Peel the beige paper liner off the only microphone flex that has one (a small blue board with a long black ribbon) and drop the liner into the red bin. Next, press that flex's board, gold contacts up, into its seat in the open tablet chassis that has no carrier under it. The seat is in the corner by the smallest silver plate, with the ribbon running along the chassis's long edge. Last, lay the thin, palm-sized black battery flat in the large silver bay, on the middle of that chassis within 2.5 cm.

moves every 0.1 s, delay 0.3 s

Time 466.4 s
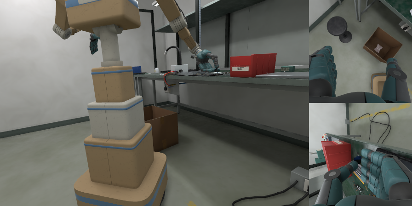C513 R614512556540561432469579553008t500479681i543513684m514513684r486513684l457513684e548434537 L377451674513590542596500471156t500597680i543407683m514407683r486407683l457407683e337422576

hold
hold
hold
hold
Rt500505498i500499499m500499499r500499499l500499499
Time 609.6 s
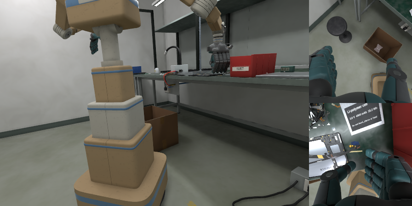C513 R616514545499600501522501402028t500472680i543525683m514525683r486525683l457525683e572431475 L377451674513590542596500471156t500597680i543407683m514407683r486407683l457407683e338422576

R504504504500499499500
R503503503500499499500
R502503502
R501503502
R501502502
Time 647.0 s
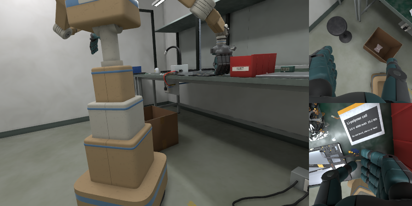C513 R622517547500600502520502402011t500476680i543512683m514512683r486512683l457512683e573431482 L377451674513590542596500471156t500597680i543407683m514407683r486407683l457407683e338422576

hold
R499498499m500504500
R499496499t500502501i500502500r500502500l500502500
R499495499m500501500
R500494500
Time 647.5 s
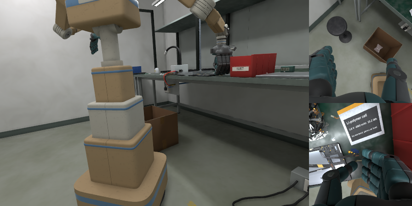C513 R622517547500600502520502402013t500478680i543516683m514516683r486516683l457516683e573431481 L377451674513590542596500471156t500597680i543407683m514407683r486407683l457407683e338422576

R500493500
R499491500
R499491499
R499490499
R499491499
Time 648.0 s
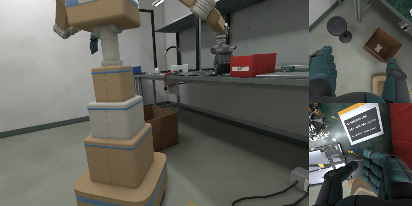C513 R623515547500600502520502402013t500479681i543518683m514518683r486518683l457518683e573431481 L377451674513590542596500471156t500597680i543407683m514407683r486407683l457407683e338422575

R499495499
hold
hold
hold
R498502499t500494499i500505500m500505500r500505500l500505500
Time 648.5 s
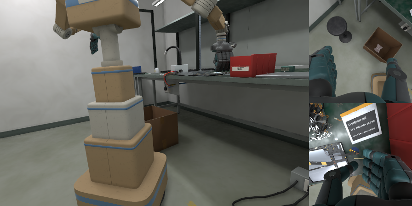C513 R623512547500600502520502402013t500479681i543518683m514518683r486518683l457518683e574429480 L377451674513590542596500471156t500597680i543407683m514407683r486407683l457407683e338422575

R498506499t500493499i500507500m500507500r500507500l500507500
R499507500499500501500t500494500
R499506500t500496500i500503500m500503500r500503500l500503500
R498505500
R498504499500501499500
R499503499
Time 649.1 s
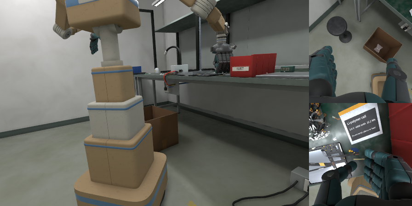C513 R622515547499600501520501402023t500475680i543524683m514524683r486524683l457524683e573430481 L377451674513590542596500471156t500597680i543407683m514407683r486407683l457407683e338422576

R499503498
R499502499
R499501500
R499500500
R499500499
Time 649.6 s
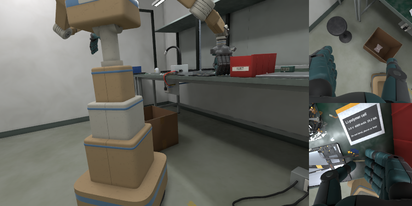C513 R622518547499600501519501402026t500473680i543524683m514524683r486524683l457524683e572432483 L377451674513590542596500471156t500597680i543407683m514407683r486407683l457407683e338422575

R499500499
R499500499
hold
hold
R499501499
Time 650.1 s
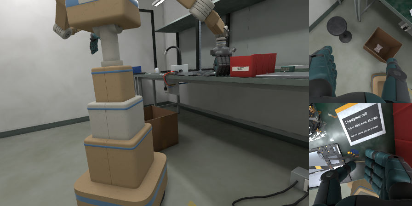C513 R622519547500600501519501402026t500473680i543524683m514524683r486524683l457524683e572432483 L377451674513590542596500471156t500597680i543407683m514407683r486407683l457407683e338422575

R499502499
R499502498501500501500
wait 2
R499502499
Rt500502500i500498500m500498500r500498500l500498500
R499503499t500504500i500496500m500496500r500496500l500496500
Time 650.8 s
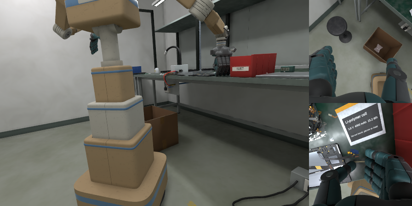C513 R622519547500600501519501402026t500473680i543524683m514524683r486524683l457524683e572432483 L377451674513590542596500471156t500597680i543407683m514407683r486407683l457407683e338422576

hold
Rt500504500i500496500m500496500r500496500l500496500
Rt500504500i500496500m500496500r500496500l500496500
Rt500501500i500501500m500501500r500501500l500501500
Rt500504499i500499500m500499500r500499500l500499500
Rt500505499
hold
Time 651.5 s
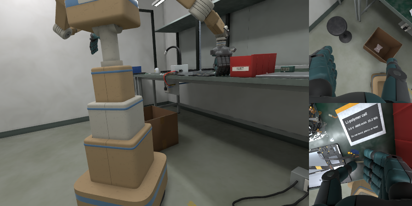C513 R622519547500600501519501402018t500476680i543520683m514520683r486520683l457520683e572432483 L377451674513590542596500471156t500597680i543407683m514407683r486407683l457407683e338422576

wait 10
Rt500506498i500498499m500498499r500498499l500498499
Rt500510496i500496499m500496499r500496499l500496499
Rt500512495i500495498m500495498r500495498l500495498
hold
hold
hold
hold
Rt500510496i500496499m500496499r500496499l500496499
R499502498t500509497i500497499m500497499r500497499l500497499
R499501498t500508497
R499500498t500507498i500498500r500498500l500498500
Rt500506498m500498500
R499499498500500500500
hold
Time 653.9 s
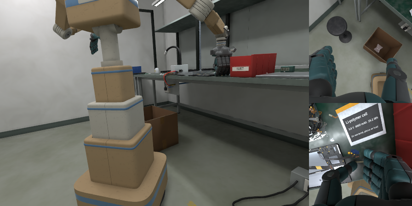C513 R622519547500600501519501402018t500477680i543520683m514520683r486520683l457520683e572432483 L377451674513590542596500471156t500597680i543407683m514407683r486407683l457407683e338422576

Rt500505498
hold
hold
R498499497
R497499495
R495499492500498501500
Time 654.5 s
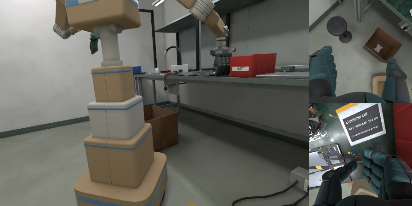C513 R622519547500600501520501402018t500477680i543520683m514520683r486520683l457520683e572432483 L377451674513590542596500471156t500597680i543407683m514407683r486407683l457407683e338422576

R494499490500496501500
R493499488500493500500
R493500488500492500500
R495499492
hold
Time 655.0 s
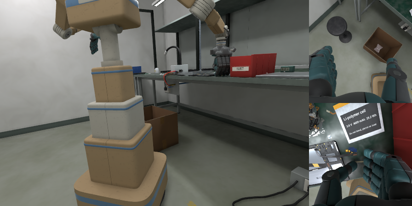C513 R621519544499600501522501403018t500477680i543520683m514520683r486520683l457520683e572432480 L377451674513590542596500471156t500597680i543407683m514407683r486407683l457407683e338422575

hold
hold
R500498498500498500500
R500498496500495500500
R501497493500491500500
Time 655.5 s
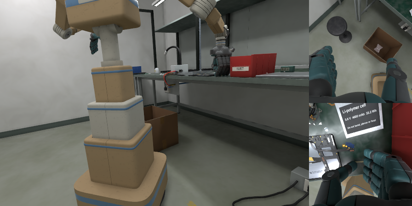C513 R619519541500600501529501404018t500477680i543520683m514520683r486520683l457520683e572432476 L377451674513590542596500471156t500597680i543407683m514407683r486407683l457407683e338422576

R501497492500488500500
R500498491500486500500
R500499491500485500500t500504499r500499499l500499499
R500499492500483500500
R500499493500482500500
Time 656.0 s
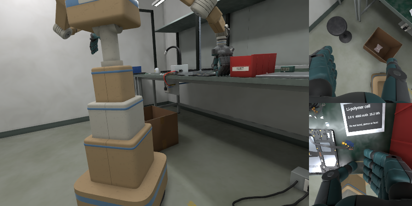C513 R620519539499600501544501410017t500477679i543520683m514520683r486520683l457520683e572431474 L377451674513590542596500471156t500597680i543407683m514407683r486407683l457407683e338422576

R500499495500483500500
R500498497500483500500
R500498498500482500500
R500498499500482500500
R501498499500482500500
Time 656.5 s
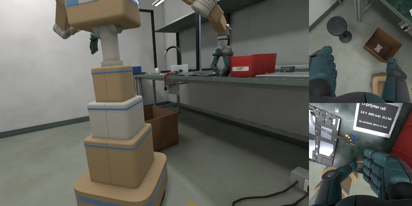C513 R620519535499600500571501429018t500477680i543520683m514520683r486520683l457520683e572430471 L377451674513590542596500471156t500597680i543407683m514407683r486407683l457407683e338422576

R501498499500482501500
R501498499500482501500
R501499499500482500500
R501499499500482500500
R500499499501482500500
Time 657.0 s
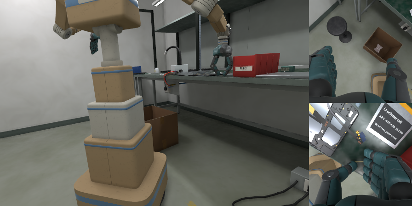C513 R621519535499600500589501455018t500477680i543520683m514520683r486520683l457520683e573430472 L377451674513590542596500471156t500597680i543407683m514407683r486407683l457407683e338422576

R500498500501482500500
R500498500500482500500
R500498500500482500500
R500499500500482500500
R500498500500482499500
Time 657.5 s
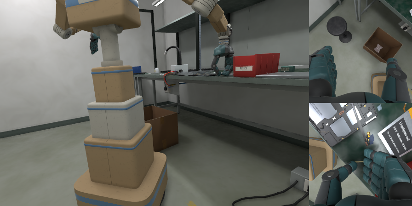C513 R621519535498600500599502488018t500477680i543520683m514520683r486520683l457520683e573430472 L377451674513590542596500471156t500597680i543407683m514407683r486407683l457407683e338422576

R500498500500484499500
R500498499500490500500
hold
hold
R496498499
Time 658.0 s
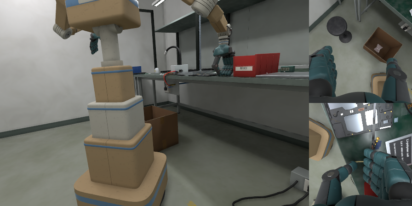C513 R622519536499600499597501524018t500477680i543520683m514520683r486520683l457520683e573430473 L377451674513590542596500471156t500597680i543407683m514407683r486407683l457407683e338422576

R492498498
R489499497
R488499497
R488499497
R488499497
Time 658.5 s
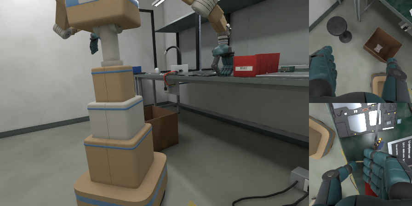C513 R620519535499600499597501525017t500477680i543520683m514520683r486520683l457520683e573430472 L377451674513590542596500471156t500597680i543407683m514407683r486407683l457407683e338422576

R490499496
R492499497
hold
hold
R499498499
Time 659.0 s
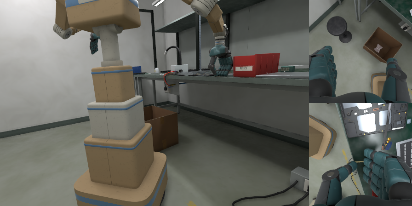C513 R615519534499600499597501525018t500477680i543520683m514520683r486520683l457520683e571431467 L377451674513590542596500471156t500597680i543407683m514407683r486407683l457407683e338422576

hold
hold
R499499499501500499500
R499499499501500497500
R499499499501500496500
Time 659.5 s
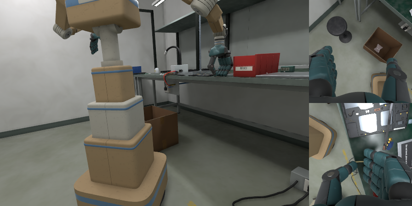C513 R614519534499600499597501525018t500477680i543520683m514520683r486520683l457520683e571431467 L377451674513590542596500471156t500597680i543407683m514407683r486407683l457407683e338422576

R499499499501500497500
R498499499500500497500
R498499499500500497500i500499500r500499500l500499500
R498499500501500497500t500502500
Ri500499500r500499500l500499500
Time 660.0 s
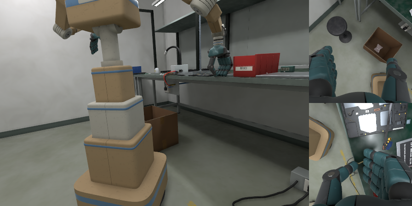C513 R614519533504600501597496525014t500479679i543519683m514519683r486519683l457519683e570431464 L377451674513590542596500471156t500597680i543407683m514407683r486407683l457407683e338422576

hold
hold
R498499499
R497499499
R496499498t500503499i500499500m500499500r500499500l500499500
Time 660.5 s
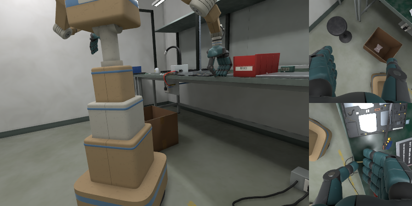C513 R614520533507600501597493525013t500480679i543518683m514518683r486518683l457518683e569432463 L377451674513590542596500471156t500597680i543407683m514407683r486407683l457407683e338422576

R495499497
R495499497
R495498498i500499500m500499500r500499500l500499500
Rt500501500
hold
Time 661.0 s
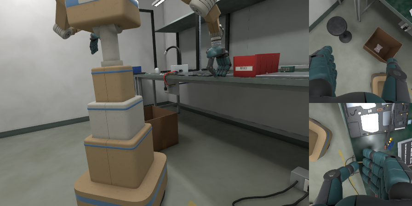C513 R612520533507600501597493525010t500482679i543517683m514517683r486517683l457517683e569432462 L377451674513590542596500471156t500597680i543407683m514407683r486407683l457407683e338422576

R499499499t500501500
Rt500497502i500501501m500501501r500501501l500501501
Rt500500501i500500501m500500501r500500501l500500501
Rt500497502i500500501m500500501r500500501
R499499499500500498500t500491501i500507500m500507500r500507500l500507500
R498499499501500495500t500487501i500512500m500512500r500512500l500512500
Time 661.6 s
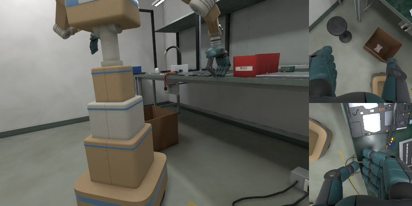C513 R611520533507600501597493525009t500482679i543517683m514517683r486517683l457517683e568432461 L377451674513590542596500471156t500597680i543407683m514407683r486407683l457407683e338422576

R498498498502500494500i500514500m500513500
R497496498501500495500i500507500m500506500r500506500l500506500
R497495498501500496500i500502500
R495495498501499496500
R493494497501498494500
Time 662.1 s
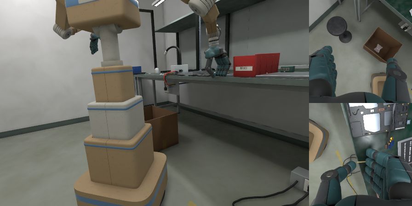C513 R611520532514599503596486525031t500472681i543528684m514528684r486528684l457528684e567432458 L377451674513590542596500471156t500597680i543407683m514407683r486407683l457407683e338422576

R490495496502498493500
R488496494503499492500
R486496494503499490500
R489497496502499492500
R495498498
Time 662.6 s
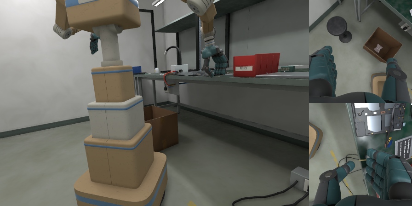C513 R607518531524597507593475526034t500469681i543529684m514529684r486529684l457529684e564433452 L377451674513590542596500471156t500597680i543407683m514407683r486407683l457407683e338422576

hold
hold
hold
hold
hold
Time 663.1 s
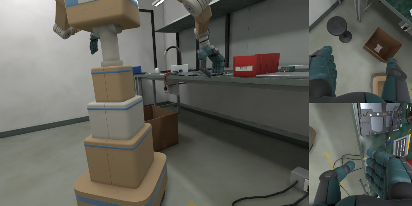C513 R604517530533594510590466527034t500469681i543529684m514529684r486529684l457529684e558435446 L377451674513590542596500471156t500597680i543407683m514407683r486407683l457407683e338422576

R500499498
hold
hold
hold
R506496500498500507500
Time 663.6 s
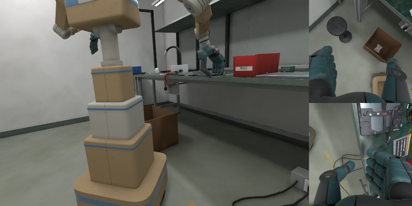C513 R604517529532594509590466527034t500469681i543529684m514529684r486529684l457529684e558435446 L377451674513590542596500471156t500597680i543407683m514407683r486407683l457407683e338422576

R514493501496500514500
R518493503496500517500
R517496503496500516500
R516498504496500515500
R514501504497500513500
R509503503498500507500
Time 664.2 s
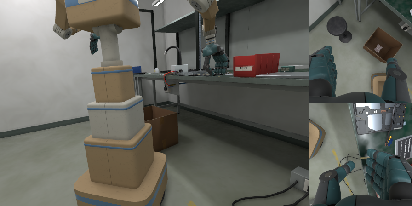C513 R609516530516599504595483528034t500469681i543529684m514529684r486529684l457529684e567429453 L377451674513590542596500471156t500597680i543407683m514407683r486407683l457407683e338422576

R504504501
R501502500
hold
R499499499
hold
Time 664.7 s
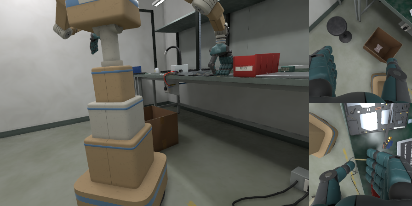C513 R615517532497600499596503528034t500469681i543529684m514529684r486529684l457529684e572429466 L377451674513590542596500471156t500597680i543407683m514407683r486407683l457407683e338422576

hold
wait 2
R499500499
R499501499
R499501499
R499501499
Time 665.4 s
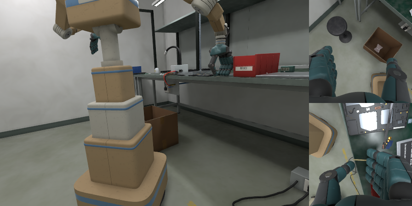C513 R615518532498600499596502528034t500469681i543529684m514529684r486529684l457529684e572430467 L377451674513590542596500471156t500597680i543407683m514407683r486407683l457407683e338422576

R499498499
hold
hold
hold
hold
